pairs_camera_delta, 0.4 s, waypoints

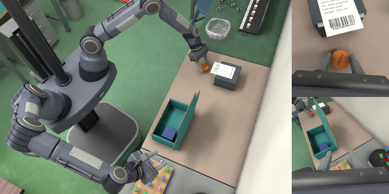R 51 239 956, 67 -12 74, 61 65 -45, 46. L 329 -172 1393, 45 73 52, -71 64 -28, 48. Base. Camera 1179, -10 -50 -86

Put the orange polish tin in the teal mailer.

R: position x=+0 y=+0 z=+0 rotation rx=+0.1 ry=+0.4 rz=+0.8 | L: position x=-4 y=-14 z=-25 rotation rx=+0.0 ry=+0.1 rz=+0.0 grip=-3 | base forward=+0 left=-1 turn_left=+0.0
